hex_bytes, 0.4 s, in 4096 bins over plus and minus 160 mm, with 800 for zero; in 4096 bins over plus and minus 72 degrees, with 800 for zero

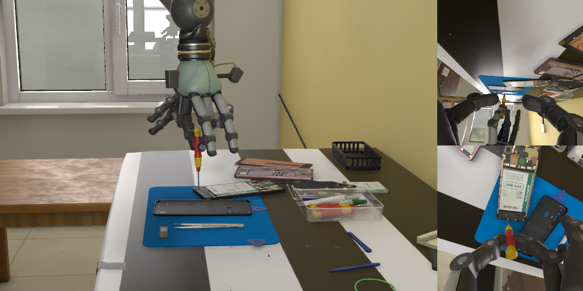R -36 251 1128, 4 100 -7, 56 -8 -82, 5, tips 0 -13 144, 23 78 145, 0 11 146, -23 78 145. L -35 266 1324, 4 70 -71, 100 0 6, 29, tips 0 25 129, 23 -102 129, 0 -22 131, -23 -103 129. Base. Camera 1051, 0 22 97, 100 0 0

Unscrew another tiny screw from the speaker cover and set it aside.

8048077E27FA8573C8FFF800800800800800800800800800800800800800800800800800800C4A800800800800800800800800800800800800800800800
